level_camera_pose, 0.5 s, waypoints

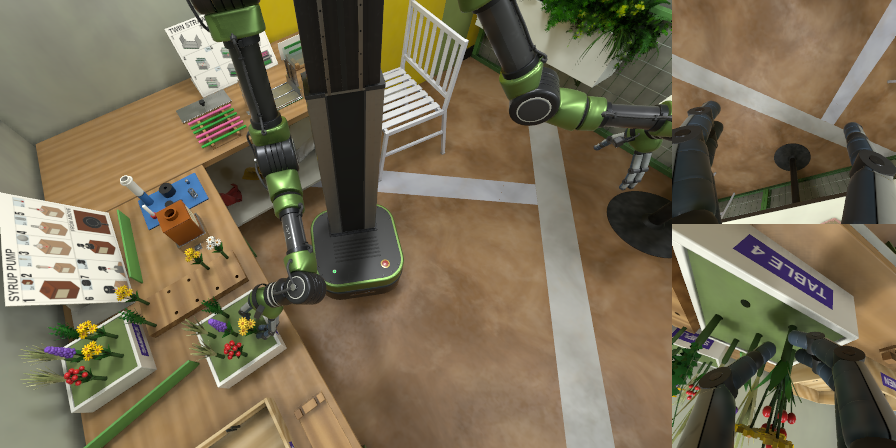R -283 833 173, -45 82 -36, 86 29 -42, 16, tips 0 -17 146, 12 13 146, -12 19 147. L 753 751 599, 0 100 0, -13 0 99, 126, tips 0 75 145, 12 -74 147, -12 -74 147. Base. Camera 942, -7 86 50, 100 8 0
R429708293455582464586529458016t500500500i500500500m500500500 L688688400500600500487500599126t500500500i500500500m500500500 B500500500

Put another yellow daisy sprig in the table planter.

R431707295455582464586529458024t500496500i500505500m500501500
